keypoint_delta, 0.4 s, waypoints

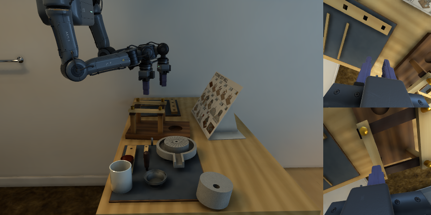R -84 329 1231, 0 100 0, -24 0 -97, 0. L 6 328 1427, 0 100 0, 29 0 -96, 28. Base. Camera 528, 0 32 95, 100 1 0

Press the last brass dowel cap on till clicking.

R580510493501500504499500495 L500500500 B500500500
